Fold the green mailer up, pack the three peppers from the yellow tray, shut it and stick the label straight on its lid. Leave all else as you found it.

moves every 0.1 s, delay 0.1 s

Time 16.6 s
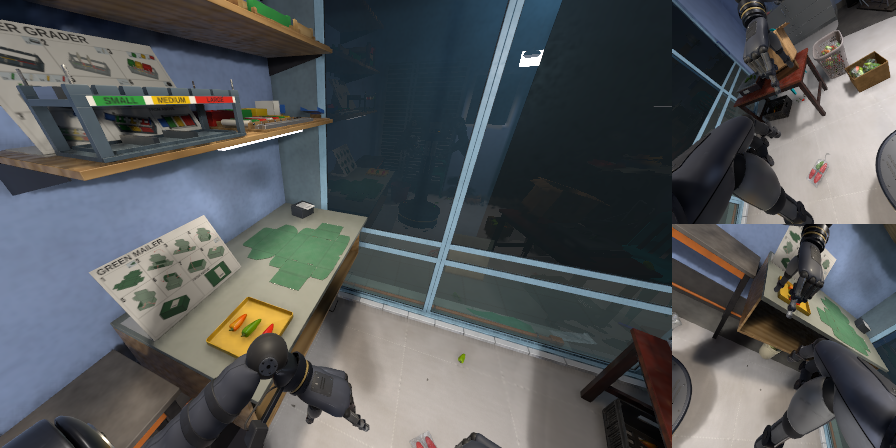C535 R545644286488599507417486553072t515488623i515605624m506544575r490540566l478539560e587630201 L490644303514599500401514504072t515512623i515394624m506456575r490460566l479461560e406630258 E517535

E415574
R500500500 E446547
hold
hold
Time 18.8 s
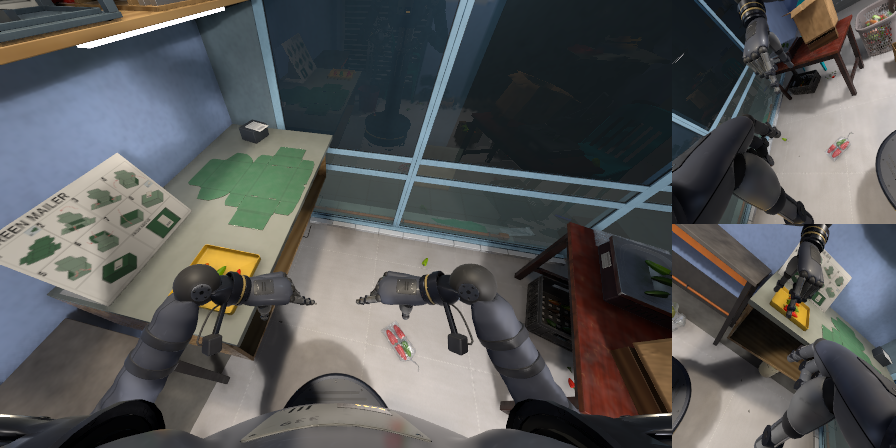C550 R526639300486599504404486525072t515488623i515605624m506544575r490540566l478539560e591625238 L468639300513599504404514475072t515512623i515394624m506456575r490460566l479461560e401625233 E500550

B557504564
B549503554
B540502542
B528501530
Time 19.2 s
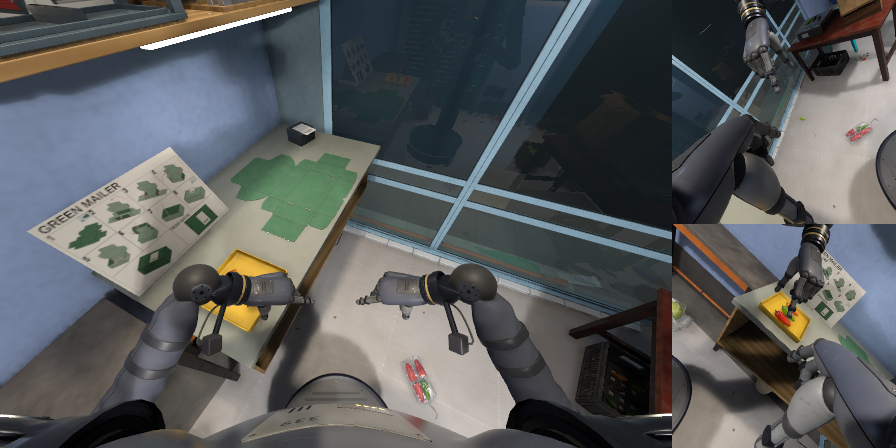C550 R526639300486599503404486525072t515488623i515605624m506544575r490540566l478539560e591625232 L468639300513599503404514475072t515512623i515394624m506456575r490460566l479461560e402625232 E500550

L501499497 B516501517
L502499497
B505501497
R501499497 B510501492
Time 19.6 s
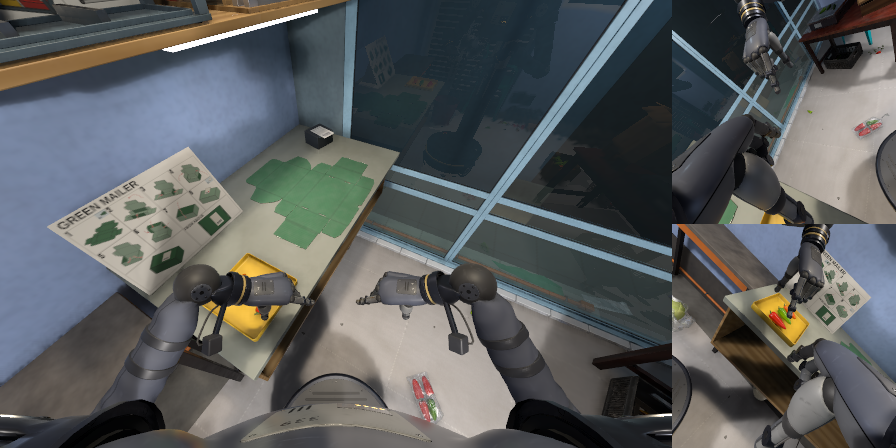C550 R526639300486599503404486525072t515488623i515605624m506544575r490540566l478539560e592625232 L468639300513599503404514475072t515512623i515394624m506456575r490460566l479461560e402625232 E500550

B517501486
B523500480
B529500474
R501500501500501500500 B535500470
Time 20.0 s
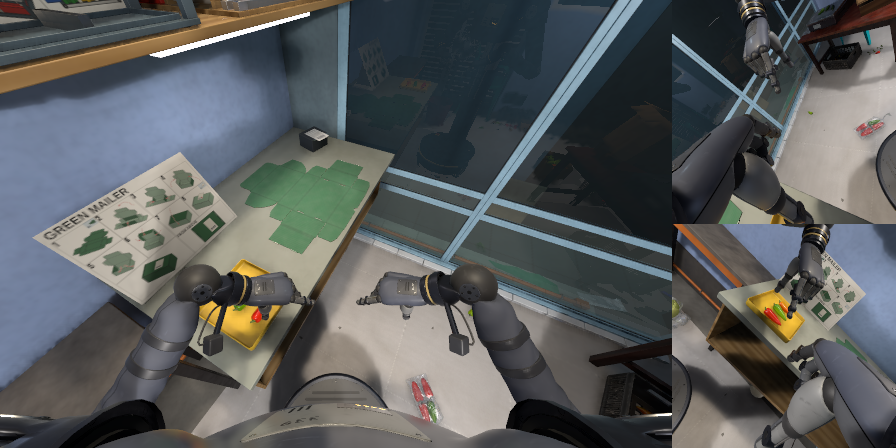C550 R526639300486599504404486525072t515488623i515605624m506544575r490540566l478539560e592625232 L468639300513599504404514475072t515512623i515394624m506456575r490460566l479461560e402625233 E500550

B540499465
B545499460
B549498457
B554498454
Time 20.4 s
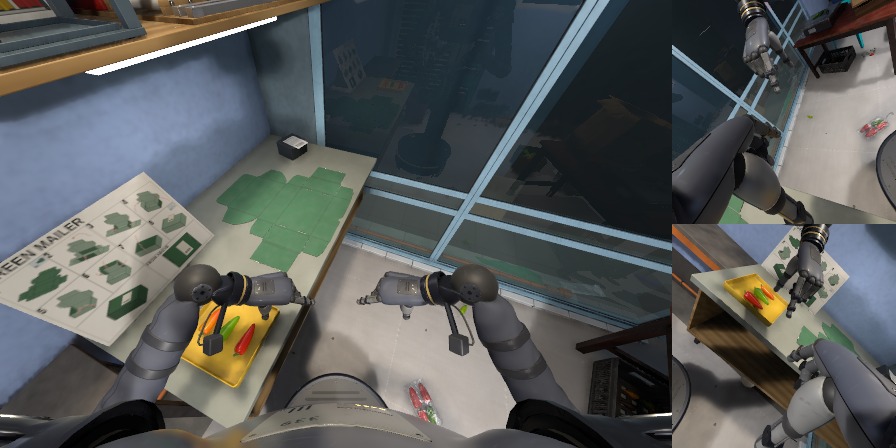C550 R526639301487599504405486526072t515488623i515605624m506544575r490540566l478539560e592625234 L468639301513599504404514475072t515512623i515394624m506456575r490460566l479461560e403625237 E500550

L501500501 B558497450
R501500500 B562497448
B566496446
B568496445
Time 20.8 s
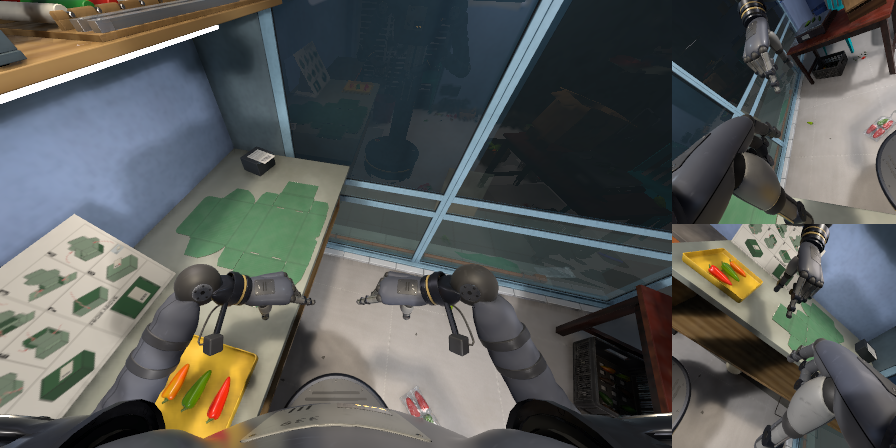C550 R526639300486599504405486526072t515488623i515605624m506544575r490540566l478539560e592625234 L468639301513599504404514475072t515512623i515394624m506456575r490460566l479461560e403625239 E500550

B570496444
B572496443
B574495442
B575495441
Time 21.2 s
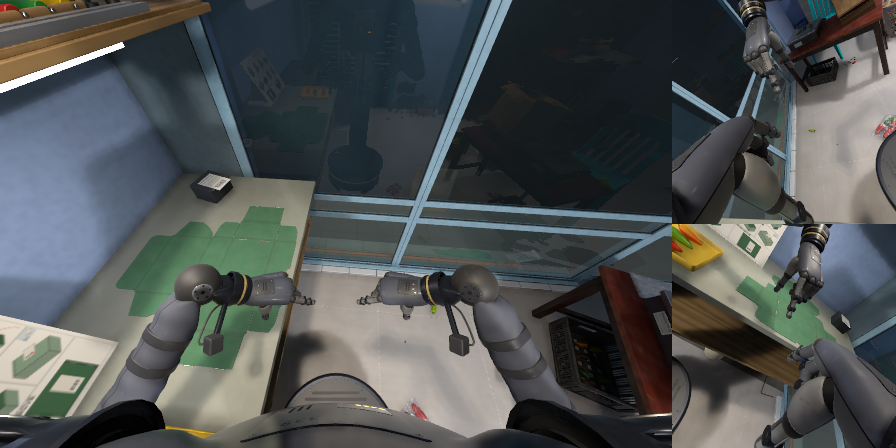C550 R526639300487599504404486526072t515488623i515605624m506544575r490540566l478539560e592625234 L469639301513599504404514475072t515512623i515394624m506456575r490460566l479461560e403625239 E500550

B575495443
B575495444
B574495444
B572496445
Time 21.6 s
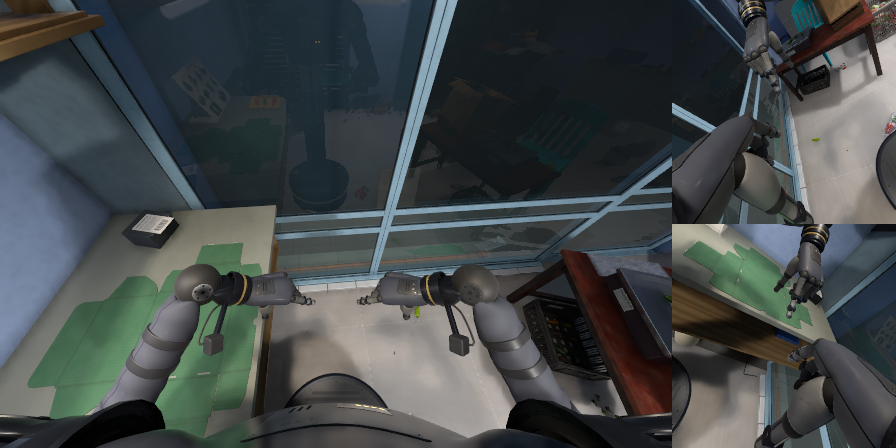C550 R526639300487599504404486526072t515488623i515605624m506544575r490540566l478539560e592625234 L469639300513599504404514475072t515512623i515394624m506456575r490460566l479461560e403625239 E500550

B571496447
B569496448
B566496449
B563496452
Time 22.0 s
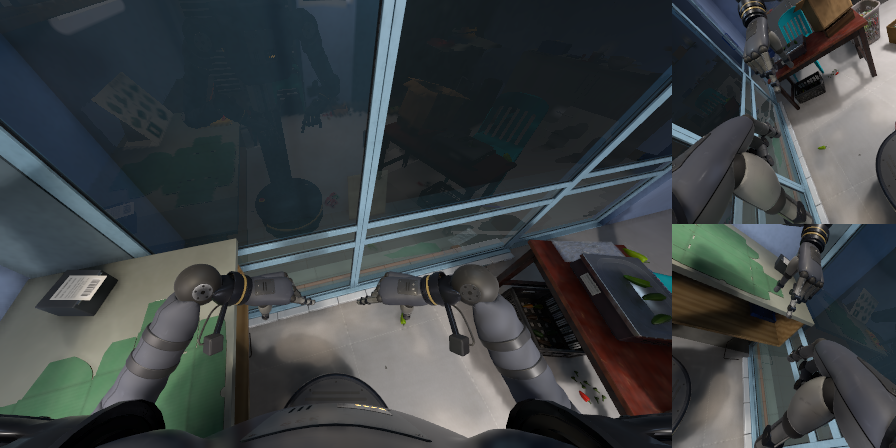C550 R526639300487599504404486526072t515488623i515605624m506544575r490540566l478539560e592625232 L468639300513599504404514475072t515512623i515394624m506456575r490460566l479461560e402625233 E500550

B560497455
B556497459
R500500499 B551497462
B546497465
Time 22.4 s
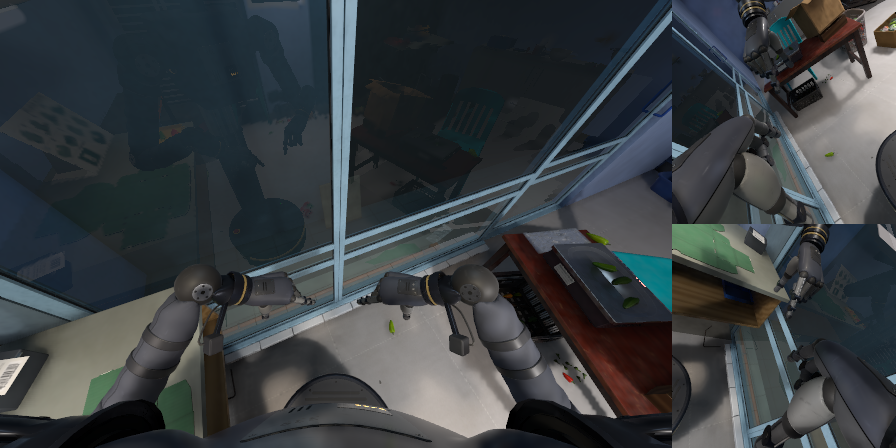C550 R526639300486599504405486526072t515488623i515605624m506544575r490540566l478539560e592625233 L468639300513599503404514475072t515512623i515394624m506456575r490460566l479461560e403625236 E500550

B542498470
B537498475
B531499479
B525499483
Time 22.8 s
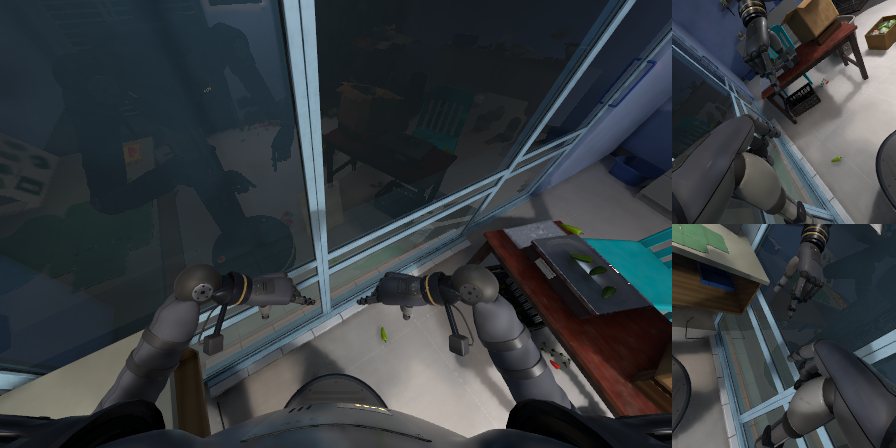C550 R526639300486599504405486526072t515488623i515605624m506544575r490540566l478539560e592625232 L468639300513599503404514475072t515512623i515394624m506456575r490460566l479461560e402625235 E500550

R499499499 L499499498 B519499488
B513499492
B507499496
B502499499
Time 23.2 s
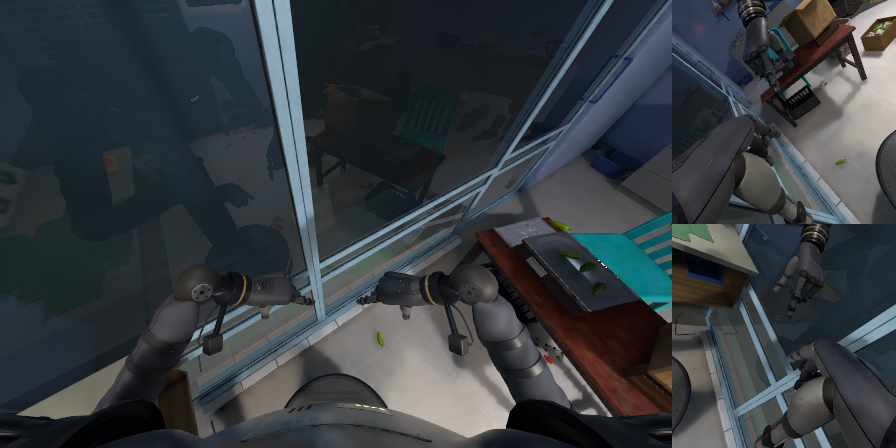C550 R526639300486599504405486526072t515488623i515605624m506544575r490540566l478539560e591625232 L468639300513599503404514475072t515512623i515394624m506456575r490460566l479461560e402625232 E500550

B500499503
B500499507
B500499513
B500499520
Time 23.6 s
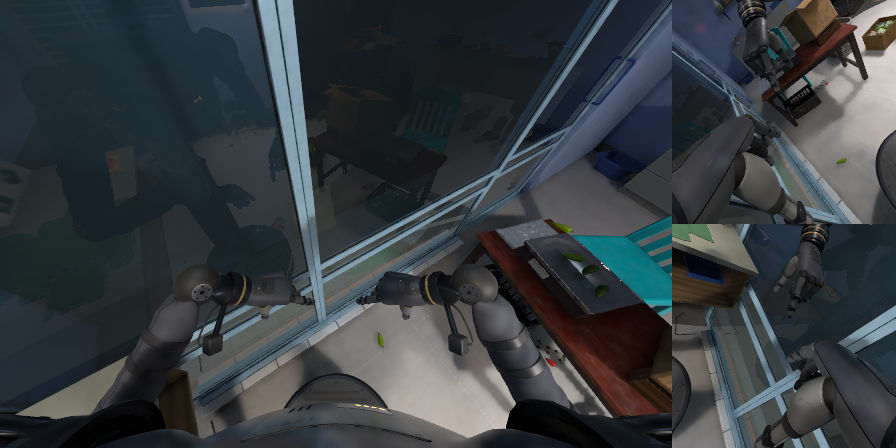C550 R526639301486599504405486526072t515488623i515605624m506544575r490540566l478539560e591625232 L468639301513599504404514475072t515512623i515394624m506456575r490460566l479461560e402625233 E500550

R500500500 B500499525
B500499530
B500499536
R499500500 B500499541
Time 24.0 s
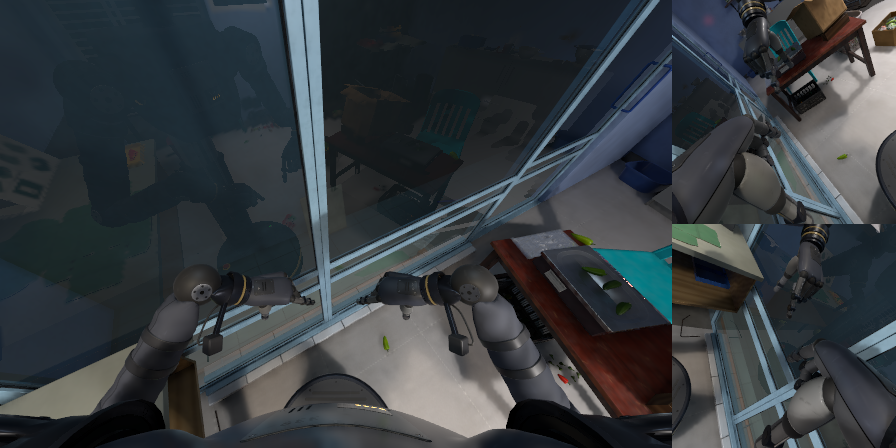C550 R526639300486599504405486526072t515488623i515605624m506544575r490540566l478539560e591625233 L468639300513599504404514475072t515512623i515394624m506456575r490460566l479461560e402625231 E500550

B500499546
L499500500 B500499550
R500500500500499500500 B501499555
B501499559
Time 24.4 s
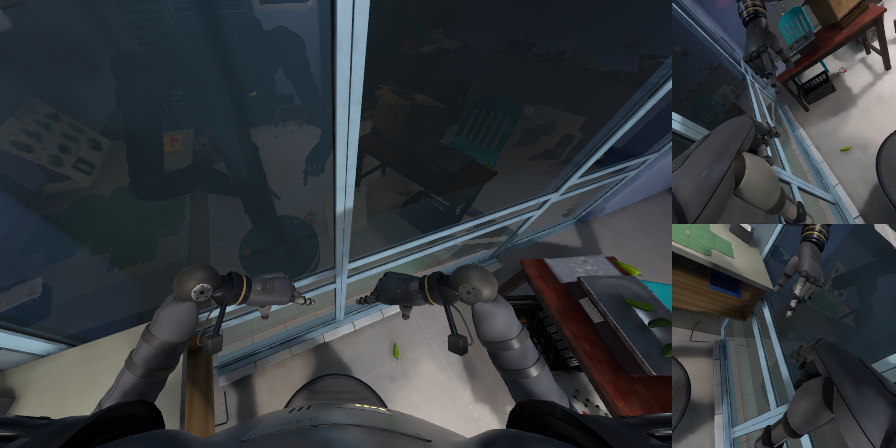C550 R526639300486599504405486526072t515488623i515605624m506544575r490540566l478539560e591625232 L468639300513599504404514475072t515512623i515394624m506456575r490460566l479461560e402625232 E500550

B501499564
B500499567
B501499570
B501499572
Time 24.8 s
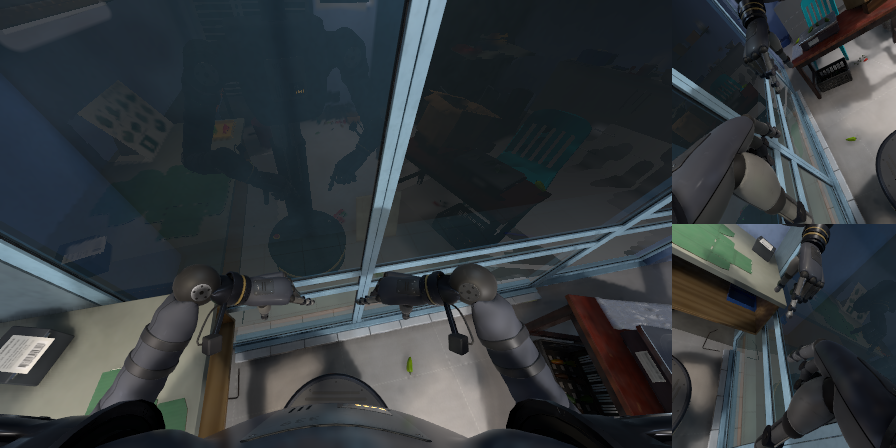C550 R526639300486599504404486525072t515488623i515605624m506544575r490540566l478539560e591625235 L468639300513599504404514475072t515512623i515394624m506456575r490460566l479461560e402625230 E500550

B501499576
L500500500 B500499579
B501499581
B501499582
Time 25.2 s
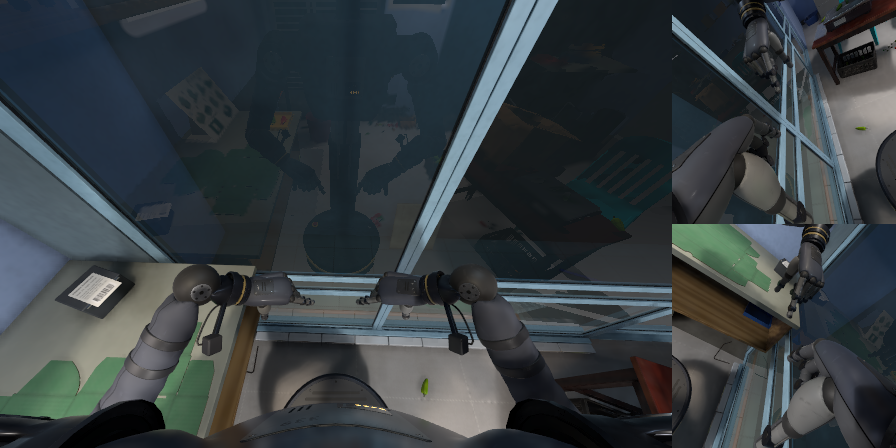C550 R526639300486599504404486525072t515488623i515605624m506544575r490540566l478539560e591625232 L468639300513599504404514475072t515512623i515394624m506456575r490460566l479461560e402625232 E500550

B501499584
B501499586
B501499587
R499500500 B501499588
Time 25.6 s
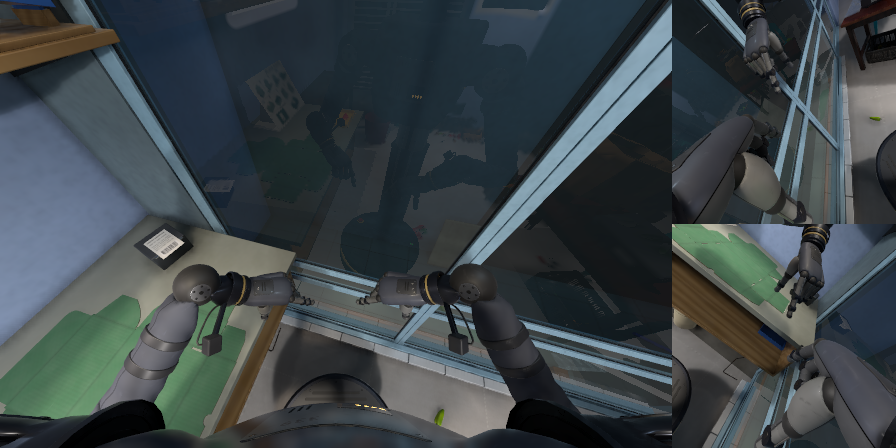C550 R526639300486599504404486525072t515488623i515605624m506544575r490540566l478539560e591625236 L468639300513599504404514475072t515512623i515394624m506456575r490460566l479461560e401625229 E500550

B501499587
B501498587
B501498587
B501498586
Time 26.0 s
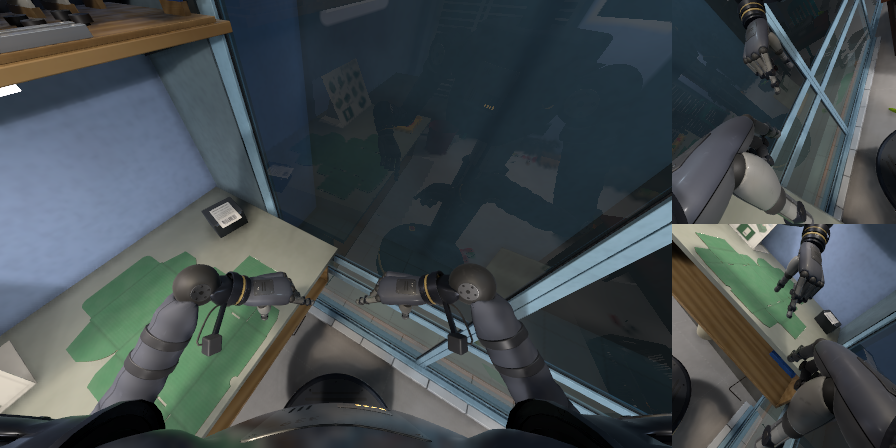C550 R525639300486599504404486525072t515488623i515605624m506544575r490540566l478539560e591625236 L468639300513599504404514475072t515512623i515394624m506456575r490460566l479461560e402625229 E500550

B502498585
B502498583
B502498582
B501498580
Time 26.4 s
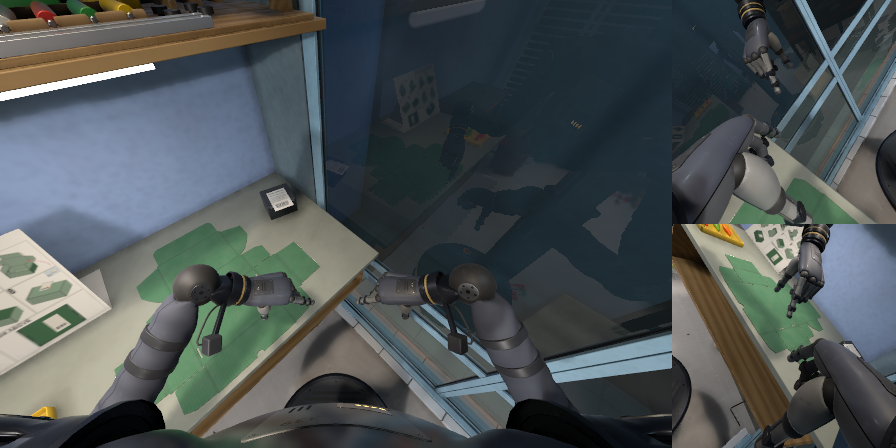C550 R525639300486599504404486525072t515488623i515605624m506544575r490540566l478539560e591625235 L468639300513599504404514475072t515512623i515394624m506456575r490460566l479461560e402625229 E500550

B502498577
B502498574
B502498571
R501500500 B502497569
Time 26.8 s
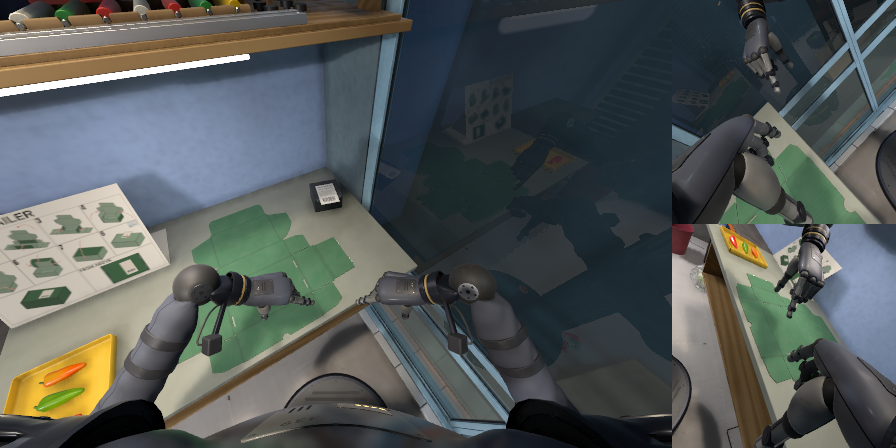C550 R525639300486599504404486525072t515488623i515605624m506544575r490540566l478539560e591625235 L468639300513599504404514475072t515512623i515394624m506456575r490460566l479461560e402625230 E500550

B502497564
B502497561
B502497557
B501497553
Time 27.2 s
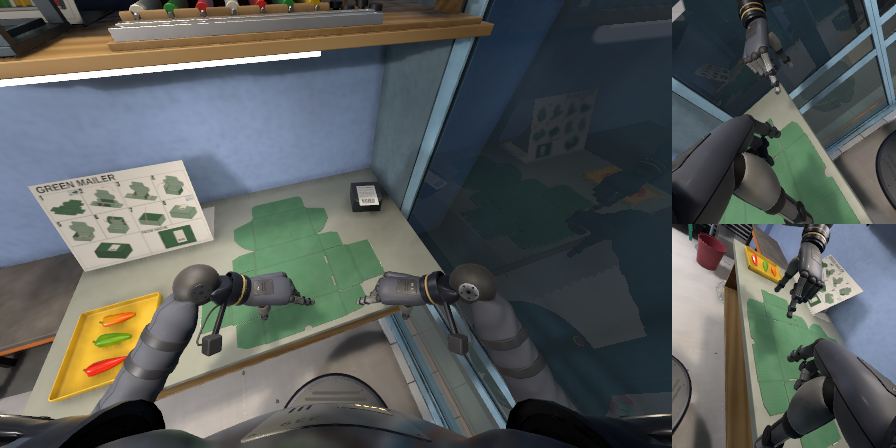C550 R526639300486599504404486525072t515488623i515605624m506544575r490540566l478539560e591625234 L468639300513599504404514475072t515512623i515394624m506456575r490460566l479461560e402625231 E500550

B501497548
B501497542
B501497538
L501500500 B500497534
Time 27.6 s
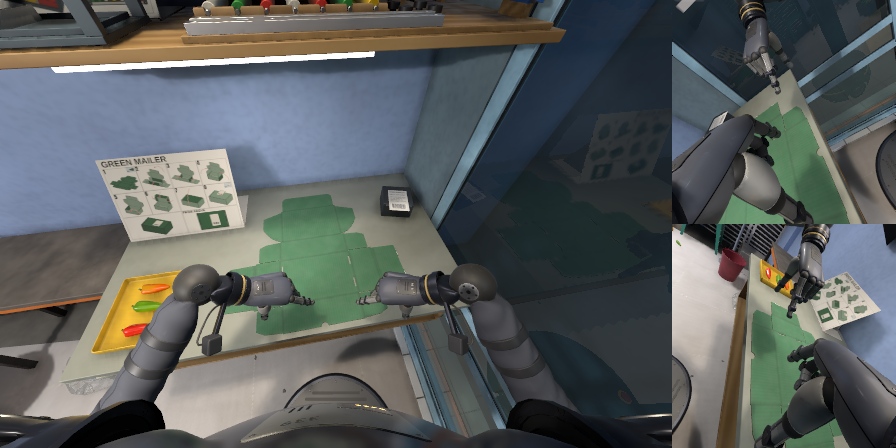C550 R526639300486599504404486525072t515488623i515605624m506544575r490540566l478539560e591625234 L468639300513599504404514475072t515512623i515394624m506456575r490460566l479461560e402625231 E500550

B500497528
B500497522
B501497517
R501500500 B500497512
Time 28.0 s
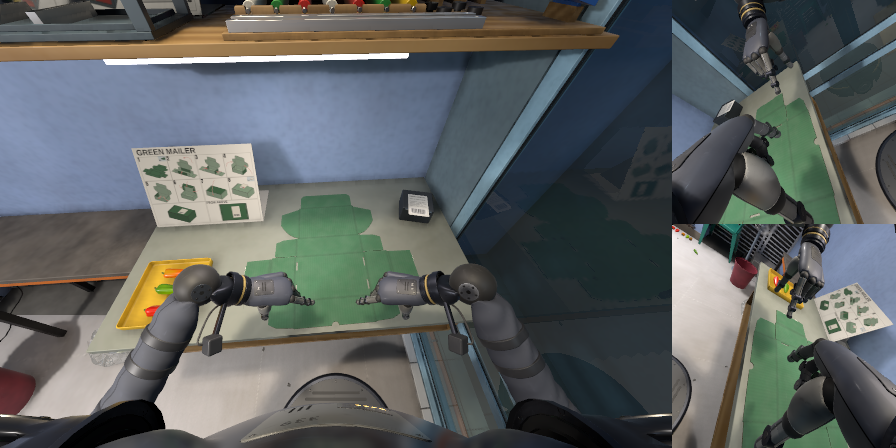C550 R526639300486599504404486525072t515488623i515605624m506544575r490540566l478539560e592625233 L468639300513599504404514475072t515512623i515394624m506456575r490460566l479461560e402625232 E500550

B500497508
hold
hold
hold
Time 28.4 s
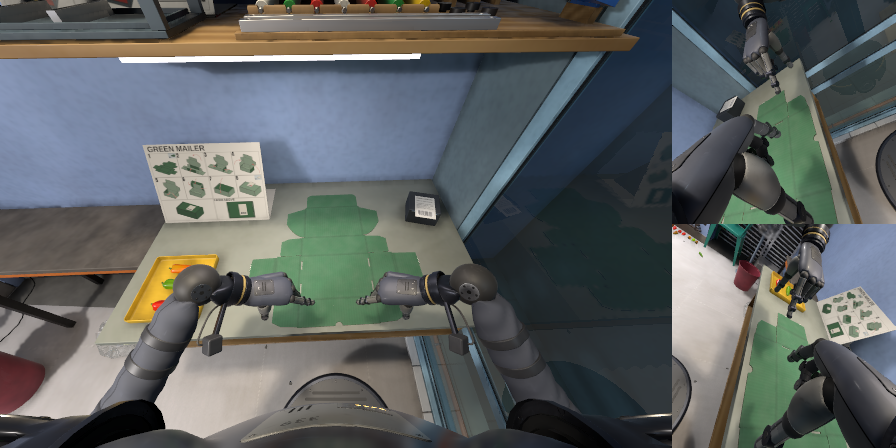C550 R526639300486599504404486525072t515488623i515605624m506544575r490540566l478539560e592625232 L468639300513599504404514475072t515512623i515394624m506456575r490460566l479461560e402625233 E500550

B500500500
hold
hold
hold
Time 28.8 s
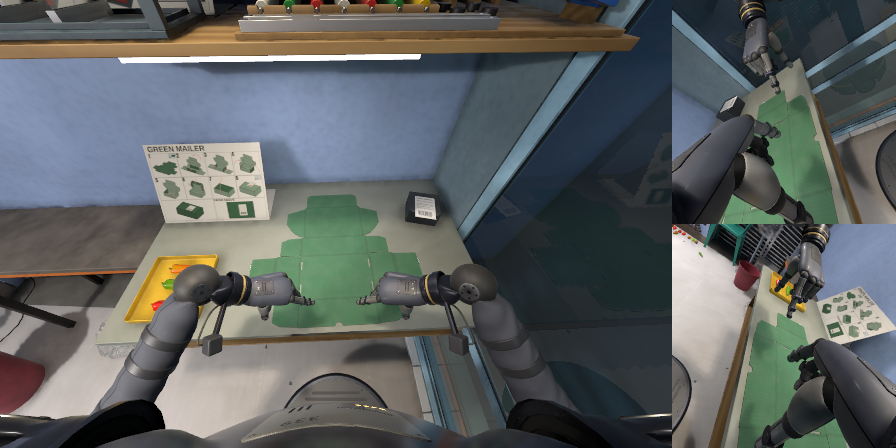C550 R526639300486599504404486525072t515488623i515605624m506544575r490540566l478539560e592625232 L468639300513599504404514475072t515512623i515394624m506456575r490460566l479461560e402625232 E500550

hold
hold
hold
hold
hold
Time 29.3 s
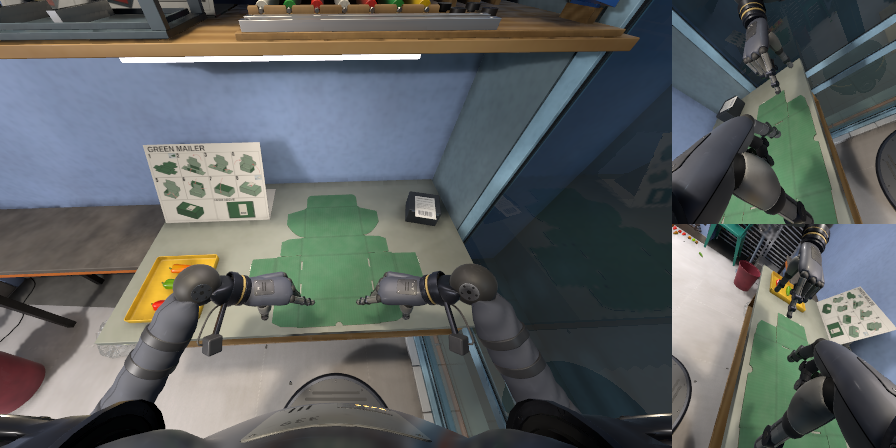C550 R526639300486599504404486525072t515488623i515605624m506544575r490540566l478539560e592625232 L468639300513599504404514475072t515512623i515394624m506456575r490460566l479461560e402625233 E500550

hold
hold
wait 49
R504506503500499500500t500504501i500490502 L496506502t500496501i500504501
R509512507500498499500t500512501i500483499 L493513505t500488502i500511502
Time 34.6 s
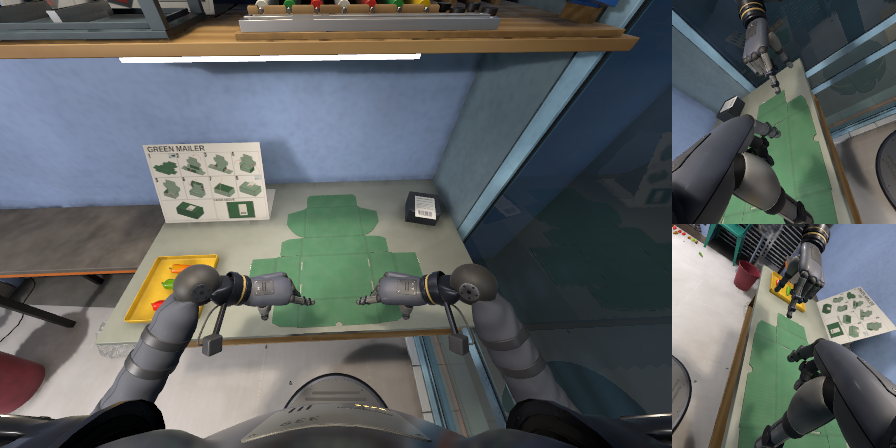C550 R526640301486599504404486525069t515489623i515603624m506544575r490540566l478539560e592625232 L468640301513599504404514475070t515511623i515396624m506456575r490460566l479461560e402625232 E500550

R511515509500498499500i500484496 L491516506500501501500t500489501i500512501
R511515509500498499500t500511499i500488488 L491515506t500489499i500513495
R511515508t500510494i501488485 L491515506t500491494i500511490
R511515508500498499500t500513486i501489488 L491515505500500501500t500489487i501513483
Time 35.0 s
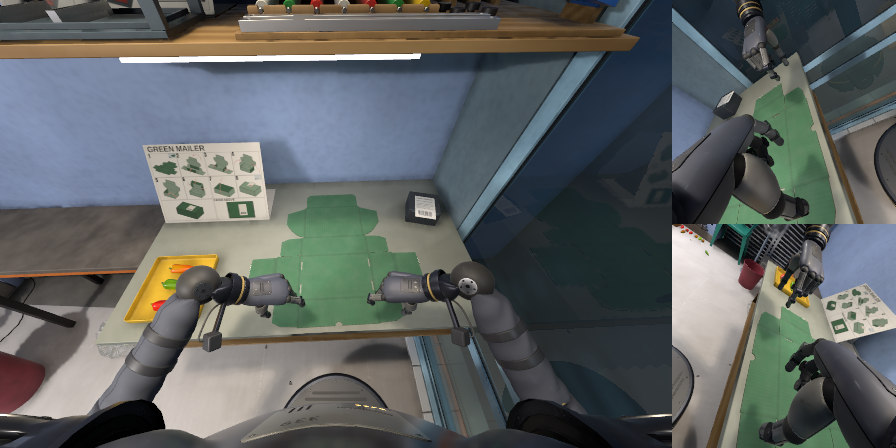C550 R531646304488599503403487522042t515505623i515580613m506544575r490540566l478539560e594624233 L464646303512599503404513475045t515496623i515414620m506456575r490460566l479461560e400624231 E500550

R511515507t500511484i501490494 L491515505t501489484i501511487
R511515508500498499500t501511488i501493498 L492515506499501501500t501489488i501510493
R511516508500498499500t501510496i500498500 L492515506t500489494i500505499
R510515508500498499500t500505499i501495499m500500499r500500499l501500499 L492515506500501501500t499494497i500503498m500500499r500500499l500500499
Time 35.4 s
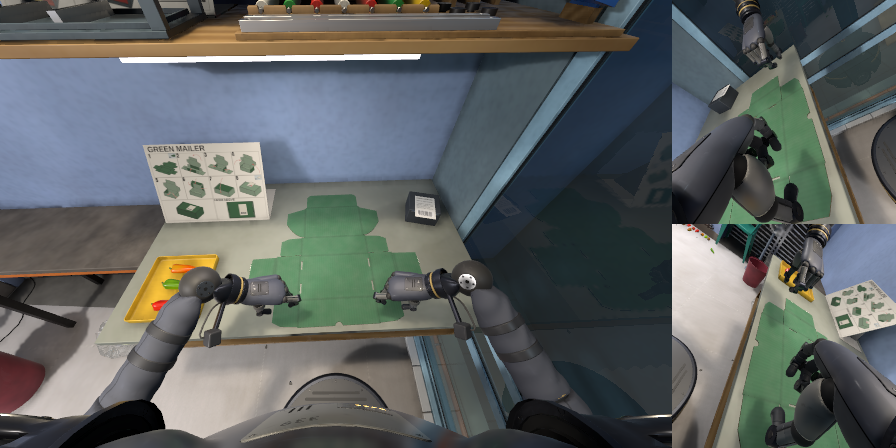C550 R536653308489599503403488519023t516519607i517571607m506544575r490540566l478539560e596623234 L460653306511599502404511476024t516481607i517428608m506456575r490460566l479461560e399623232 E500550

R510515508500498499500t500501499i500499500r500500499l501500500e499501504 L491515506t500498499i500503500m500501500r499500500l500499500e502501499
R511515508500498499500t500502499r499500500 L491514506t500499500m500501500r500500501
R511515508500498499500r500500501 L492515505500500501500t501498500r500500501
R511515508500498499500i500498500 L492515505
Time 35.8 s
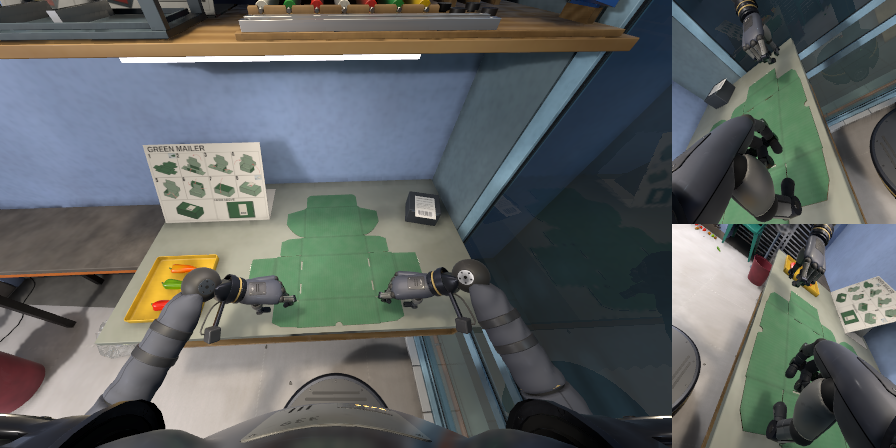C550 R541660311490599502402490516019t516523606i517569607m506544574r490540566l479539560e596623237 L456660308510599502403510477019t516478606i517430608m506457574r490460566l479460560e400623232 E500550

R511515509500498499500t501508498i501491497m500500498r500500498l500500498 L491515506500501501500t501493498i501508497m500499498r500500498l500500499
R510514509500498499500t501501500i500501500m500500501r500500499l500501500 L491515506t500499500i500501500m500499500r500500499l500501500
R510514508m500500501l500500501 L491515506i500498501
R510516507500498500500t500497501i499505502r500500501l500500501 L492516505500500501500i499496501r500500501
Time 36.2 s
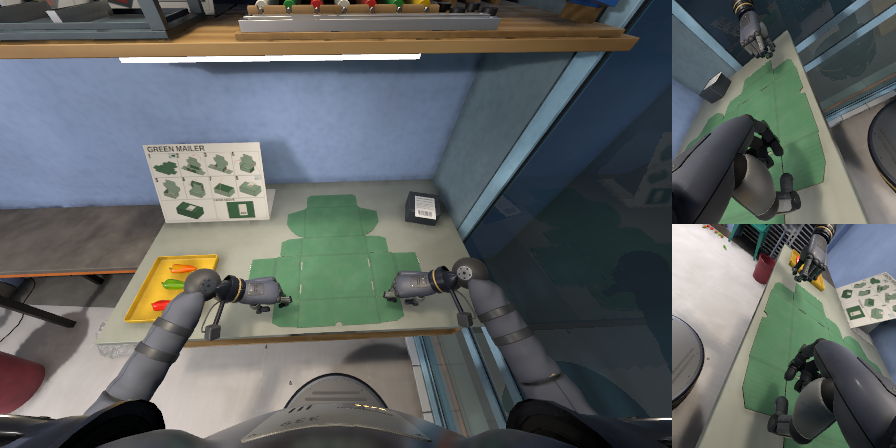C550 R545665314491600501401491514013t517527606i517567607m506544573r490540565l479539559e596623239 L453665310509600502403510478014t517474606i517433607m506456573r490460565l478461559e399623233 E500550

R507520504 L495519503
R502523502 L499523501
R499519500 L500519500
R500512500 L500512499
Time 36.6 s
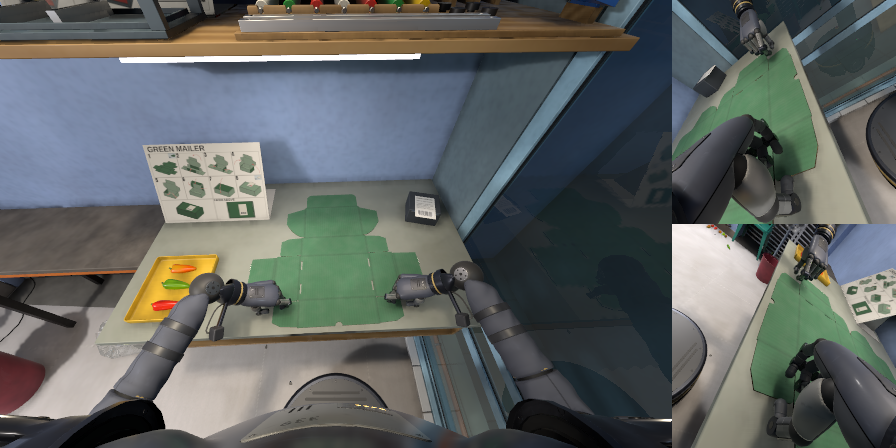C550 R547675316491600501401491512017t517525606i517570608m506544574r490540566l479539560e595623240 L451675311509600502403509478017t517476606i517431608m506456574r490460566l478461560e401624233 E500550

R500509499 L500509500
R500508499 L500508500
R500505500 L500505500
R500504500
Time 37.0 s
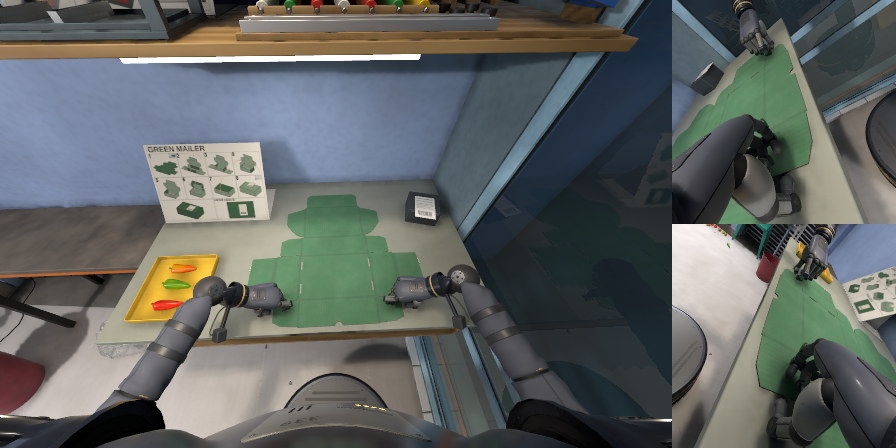C550 R547677317491600502401490512017t517525606i517570607m506544574r490540566l479539560e594624241 L451677312509600503403509478017t517476606i517430607m506456574r490460566l478461560e401624234 E500550

Li500500501
hold
Lt501500501
R497502500t500499501 L503502500t501500502
R493501499 L506501500i500500502
R492501499i500500501 L509501500
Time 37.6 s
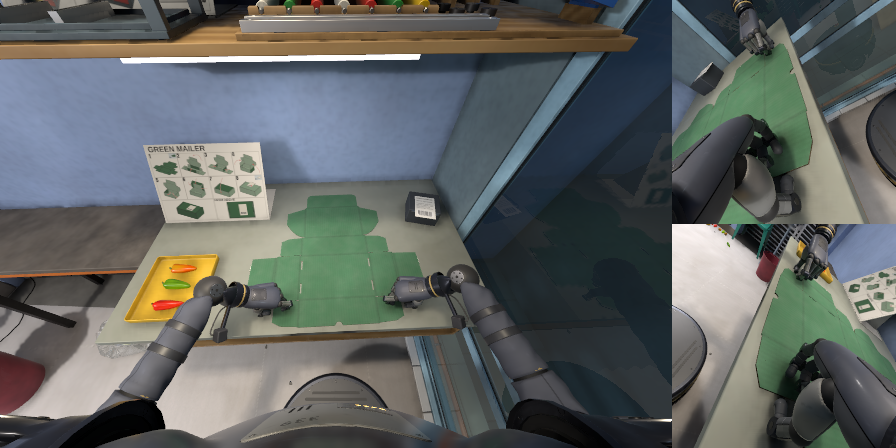C550 R546677316491600502401491512017t517524606i517569607m506544574r490540566l479539560e594624241 L452677312508600502403509478017t517476606i517431607m506456574r490460566l478461560e401624234 E500550

R493500499 L508501500
R495497500t500500501 L505498499
R497494500 L503495499e503502500
R497491500 L503491500t500498499i499499499e502501500
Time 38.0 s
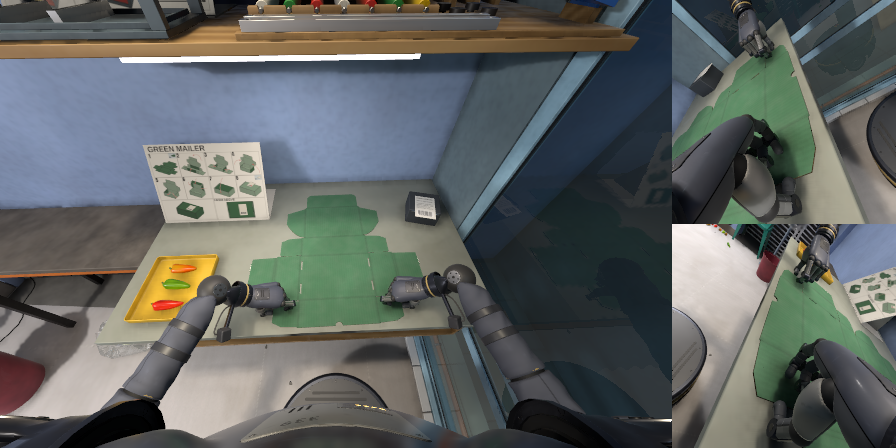C550 R544676316491600501401491512019t517522608i517569608m506544574r490540566l479539560e593624241 L454676311508600502403508478019t517478608i517431609m506456574r490460566l478461560e402625234 E500550

R497488499t500502499 L504488500i500500499e500500501
R495484499i500500499 L505484500t500496498e499499502
R493482499t501503498e498501501 L507482500e500500503
R490481499t501504498 L510481500t501495498
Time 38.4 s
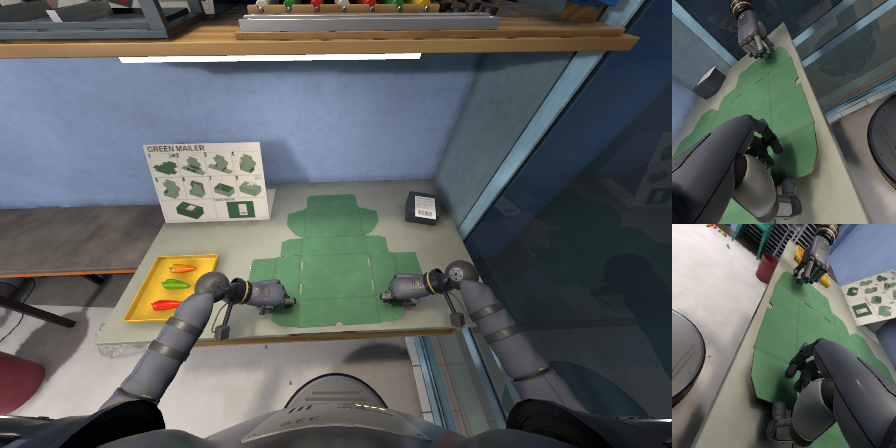C550 R543671316491600502401491512020t516522608i517569608m506544574r490540566l479539560e594624241 L455671312508600502403508478020t517478608i517430608m506456574r490460566l478461560e402625234 E500550

R486481499t501504497 L513481500t501495498
R483482499t501505497 L517482500t501494498
R479484499t501505498 L521483501t501494498
R476487498 L524486501t501494498
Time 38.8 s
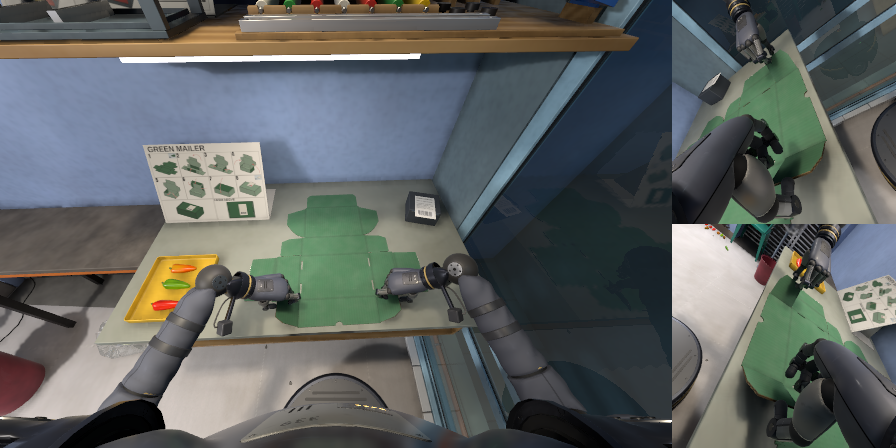C550 R537662316491600502401491512017t517524605i517569607m506544574r490540566l479539560e593624243 L461662312508600502403508478018t516477606i517430608m506456574r490460566l478461560e403626237 E500550

R475490498 L526490501
R474494499t501503501 L527495501t501496500
R474498499500501500500t502502502 L526498501
R475501499500506502500t501500502 L524501502500495498500e520508498
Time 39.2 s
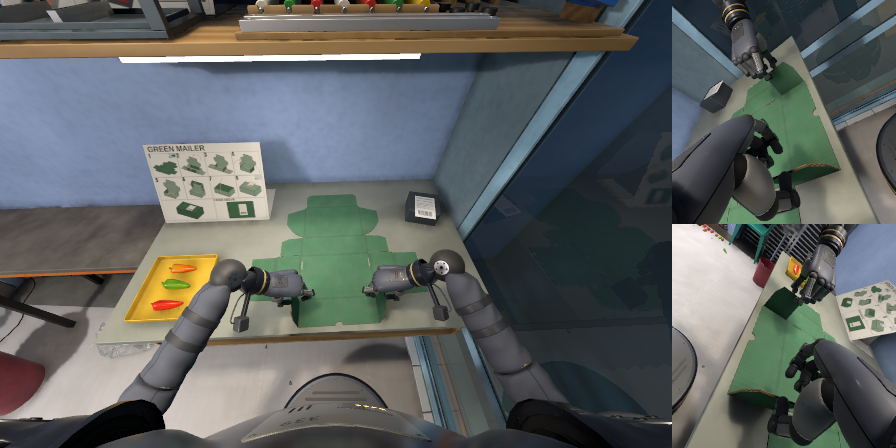C550 R526658315491600502401491513013t517528604i517569607m506544574r490540566l479539560e588627245 L472658313508600502403509478013t517471603i517430608m506456574r490460566l478461560e408628241 E500550

R477504500500511504500t501498503 L522504503501489496500t501501502
R482509500501514506500t500497503 L518509502502486494500t500503503
R487513500502515506500t500495503e481508474 L514513501502485494500t500504504
R490516501502515507500 L510516501503485493500t500505503
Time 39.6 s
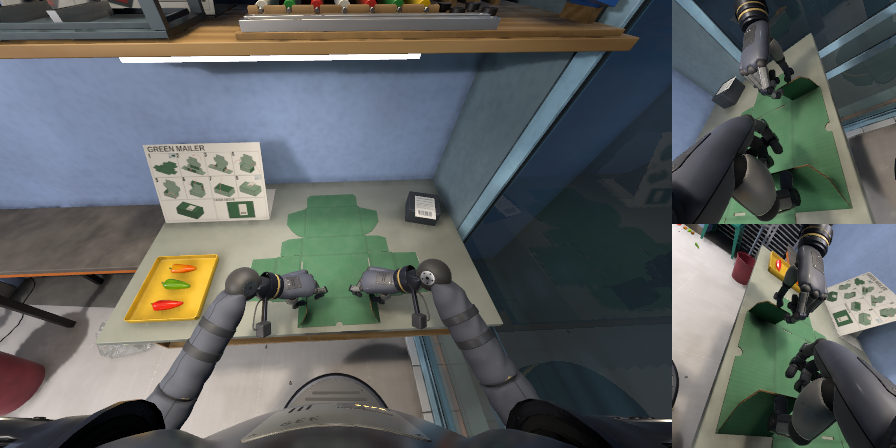C550 R518661315485599505406484530015t518526607i517569607m506544574r490540566l479539560e581630238 L480661314515599506409516461015t518473606i517430608m506456574r490460566l478461560e417631234 E500550

R491517501503514507500t500497501 L509517502504486493500t500503502
R492517500503512506500t499498501 L507517501503488495500t499503501
R493516500502509504500 L507515501503490496500
R493515500501506502500 L507515501t499501500
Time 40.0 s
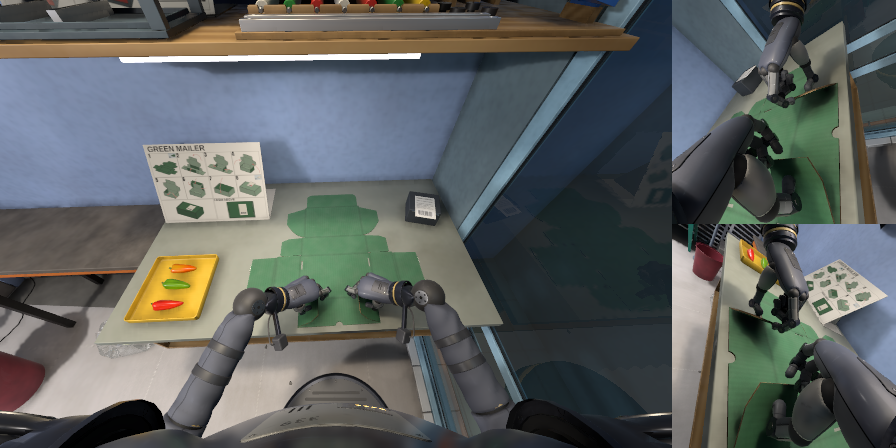C550 R515668316478597512415475546018t517523608i517569607m506544574r490540566l479539560e575631229 L483668315521597514420525446018t517477608i517430608m506456574r490460566l478461560e424632224 E500550

R494514500t500500499 L506515501t500500499e502500498
R496510500 L504509500t500500499e498499502
Rt500501499 L501503500e498499501
Le499500500
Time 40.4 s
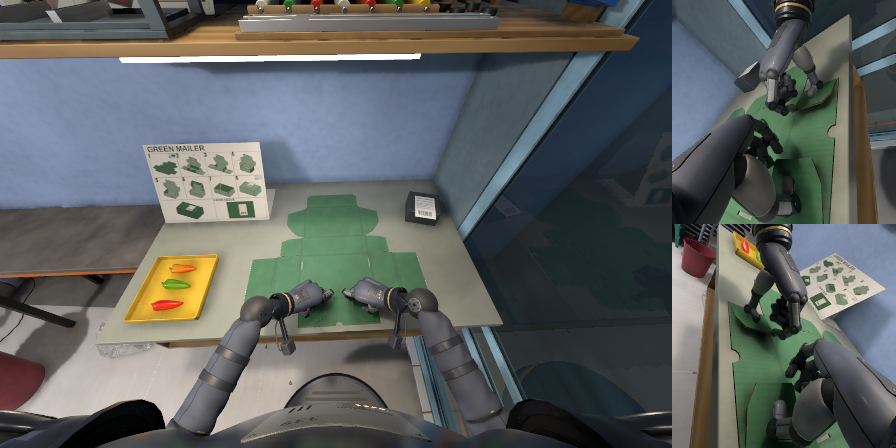C550 R513673316478597512416475548018t517523607i517569607m506544574r490540566l479539560e573632227 L485672314521597515420526445018t517477607i517430608m506456574r490460566l478461560e424632223 E500550

L500500500500499500500t500499500
Rt500501500
R501497500500499500500 L500498500500501500500
R505486500499494498500 L495486499498506502500e482498514
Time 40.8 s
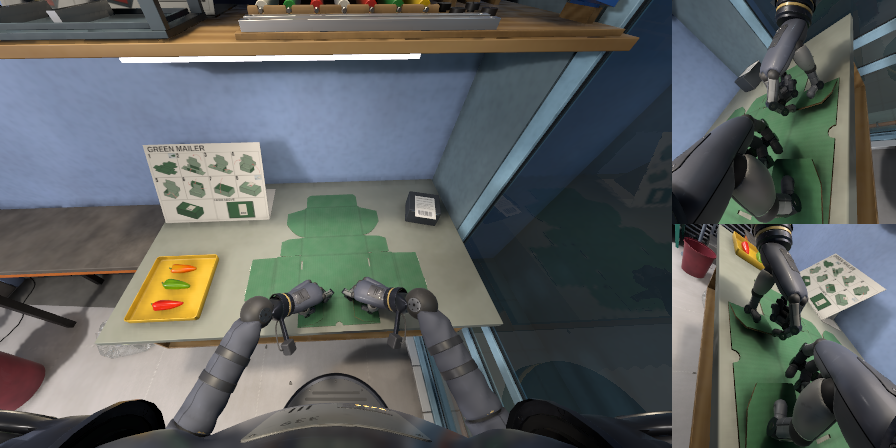C550 R513672316478597512416474547017t517524606i517569607m506544574r490540566l479539560e573632227 L485672315521597515420526445018t517476607i517430608m506456574r490460566l478461560e424632224 E500550

R508473500498489495500 L492473499497511505500
R507463500497486493500 L492462500497514506500
R507459501497486493500e514496534 L493459500497514506500
R518466507498487494500e516493534 L482466505497513506500
